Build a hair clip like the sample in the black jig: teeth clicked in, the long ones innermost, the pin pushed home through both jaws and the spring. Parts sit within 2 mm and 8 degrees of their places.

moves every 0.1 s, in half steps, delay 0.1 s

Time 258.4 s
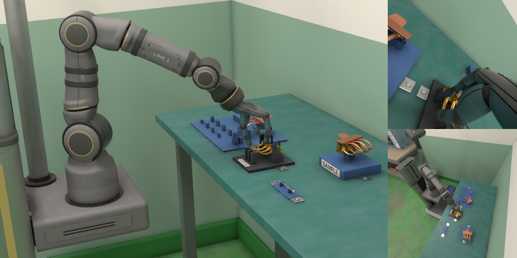C519 R535637630506600500600494502016t513520605i513560605m506537562e433564633

R498510502501494504500i500497500
R497512504501494506500
R495514503499494506500i501496500
R495514503499496506500i501495500
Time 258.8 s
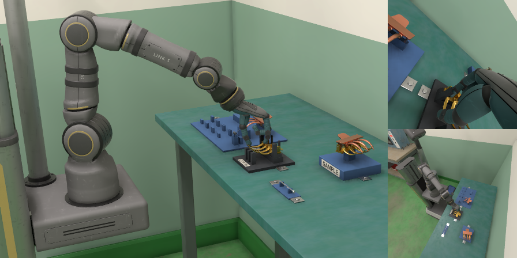C519 R534638631504600500600496504016t513520605i512561605m506537562e434564633

R493516503499496506500
R493516503i502494500
R493516503i502493500
R497512504502502502500i502492499
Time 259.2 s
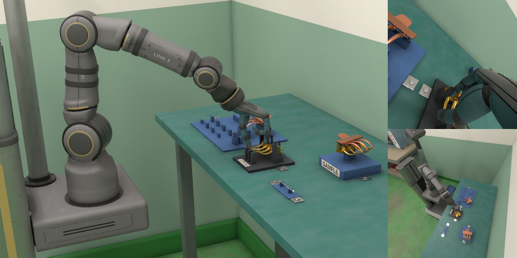C519 R534638631504600500600496506017t513520605i512562606m506537562e434564633

R502506502502508500500i502491499
R506502501500512498500i502490499
R506498501500516498500i502490499
R506492501500520498500i502490499
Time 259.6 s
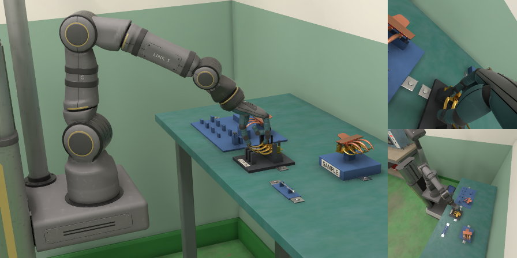C519 R534638631505600500600495503016t513520605i512561606m506537562e433564633

R504484501500522500500
R502474500500518500500
R502468500
R502466500i500499499
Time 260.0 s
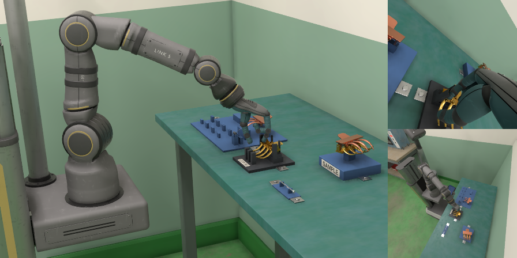C519 R535636631505600500600495492012t513520605i514553605m506537562e433564634

R500468500i499504500
R500478500i499506501
Ri499506501
hold
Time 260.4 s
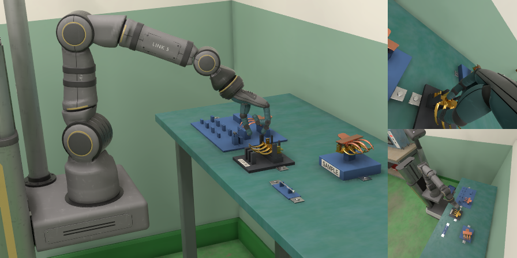C519 R535630631506600500599494490014t513520605i513556605m506537562e431564634

hold
hold
R499500504502514498500t500505499i500498499
R494500511507530497500t501510498i501493498m500500499
R488500518509542496500t500504499i500498500m499500500
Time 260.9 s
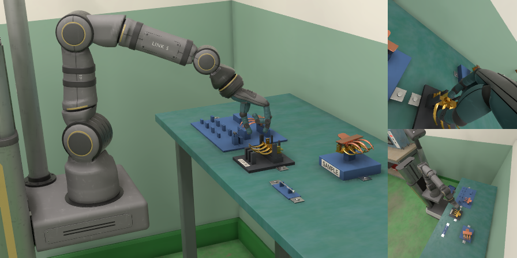C519 R535630631506600500599494489014t513521605i513558605m506537562e431564634

R483500525509546494500t501508498i501494499m500500499
R480500533509546494500t501512496i501489497m500500497
R477500538509548494500t499496501i499502501m500500501
R473502544511548494500t499492502
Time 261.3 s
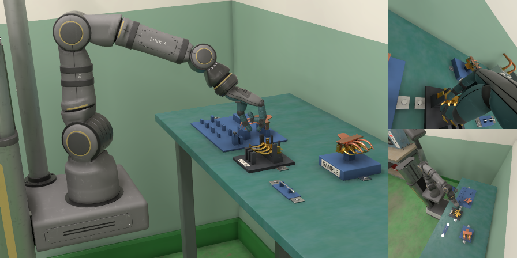C519 R532630636510599503592492462000t514533602i514548603m505537560e427564637

R470502549511548494500m500500502e483502525
R470502551511548494500
R468502551509548494500
R471502547509546494500
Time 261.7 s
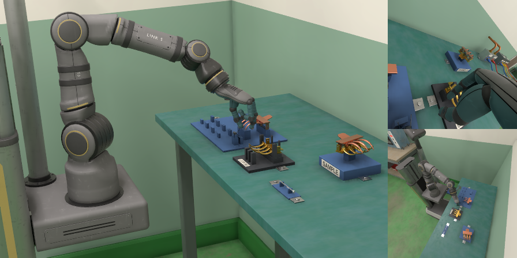C519 R528630643514599506580492441009t513524604i513555606m505537562e425564640

R473504544509546494500
R477508538511546494500
R482514533511548494500
R485518524511548494500
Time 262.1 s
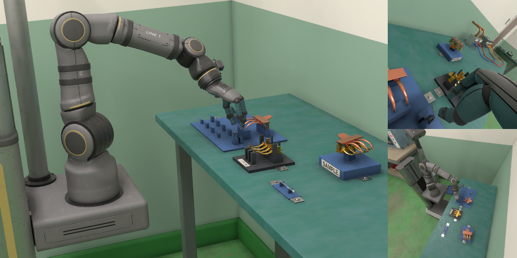C519 R524631650519598506561493421010t513523604i513555606m505537562e425564642

R491522515509548494500
R497520507509546494500
R500516502509544494500
R500510500507532497500
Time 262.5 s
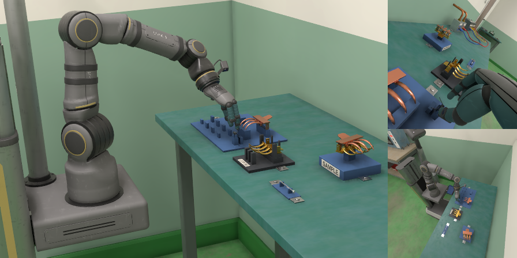C519 R522634654525597506535496406010t513523604i513555606m505537562e435564638

hold
hold
hold
hold
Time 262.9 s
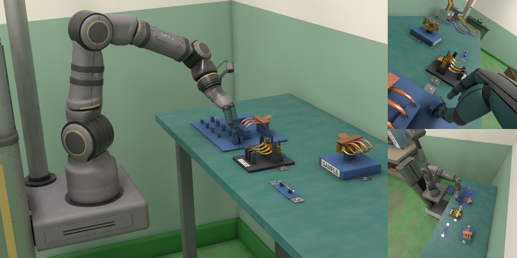C519 R522635654527596505524498403010t513523604i513555606m505537562e438564637

R502510498
R502518498
R502518498502502500500
R502512500
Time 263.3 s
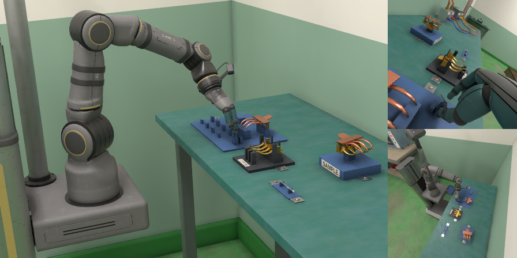C519 R522637654527596505524498403010t513523604i513555606m505537562e439564636

R500508500
R500506500500500500500
hold
hold
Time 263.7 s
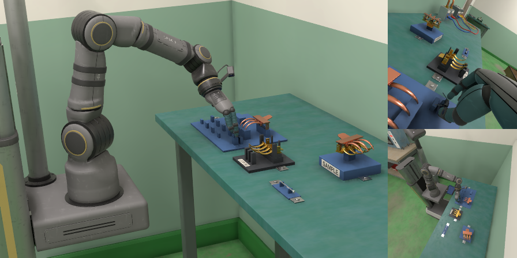C519 R522638654527596505523499403010t513523604i513555606m505537562e440565636

hold
Rt500505500i500494500
hold
Rt500505500i501494500
Rt500504500i500499499
